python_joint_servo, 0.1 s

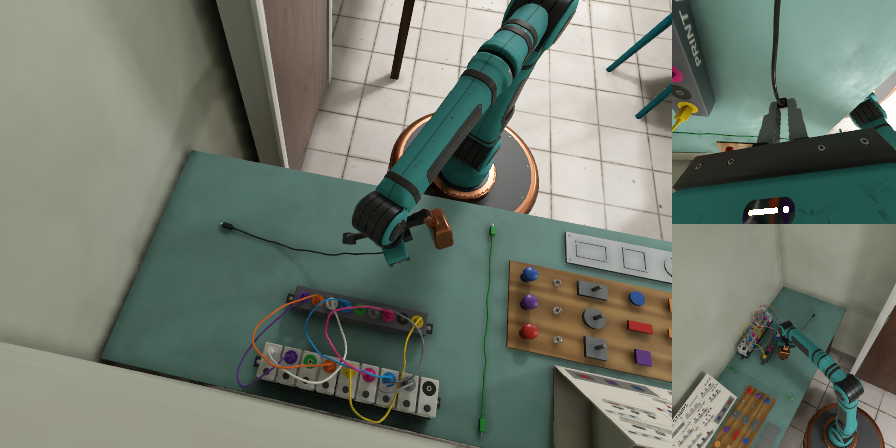R joints 3 7 100 11 88 -146, 661 11 95, -25 20 -95, -62 -78 0, 12. Camera 1043 87 1002, -35 -23 -91, -59 81 2
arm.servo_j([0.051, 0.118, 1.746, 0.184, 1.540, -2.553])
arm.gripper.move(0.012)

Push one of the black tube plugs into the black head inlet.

arm.servo_j([-0.118, 0.016, 1.821, -0.045, 1.211, -2.585])
arm.gripper.move(0.000)
